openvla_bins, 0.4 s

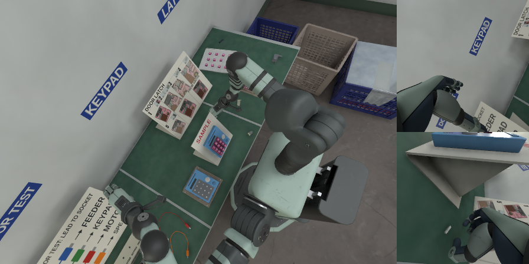R 99 -106 1183, -3 10 99, -80 60 -8, 18, tips 14 18 90, 14 61 92, 6 37 63, -9 33 56. L -267 225 688, -34 25 91, 73 68 9, 81, tips 13 10 103, 18 -89 104, 3 -89 105, -11 -90 102. Base. Camera 1093, -19 -36 -91

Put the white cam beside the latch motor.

132 127 128 71 171 125 58 128 128 128 128 128 128 128 128 128 128 128 128 128 128 128 128 128 128 255 128 128 128 128 128 128 128 128 128 128 128 128 128 128 128
